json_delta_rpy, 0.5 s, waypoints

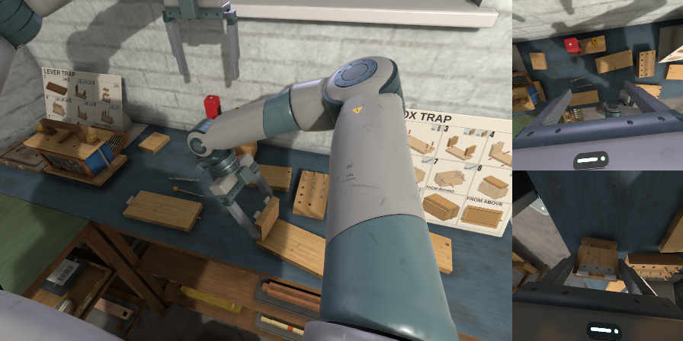R 496 -54 75, -13 -56 -82, 98 -21 0, 98. L 672 132 377, 0 0 -100, 0 -100 0, 128. Base. Camera 123 -168 636, 67 23 -70, 29 -96 -4

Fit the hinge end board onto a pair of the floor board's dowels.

{"right": {"position": {"x": -0.2, "y": -0.2, "z": -17.0}, "grip": 0.68}, "left": {"position": {"x": 0.2, "y": 0.0, "z": -0.2}}, "base": {"forward": 0.0, "left": -0.1, "turn_left": 0.0}}
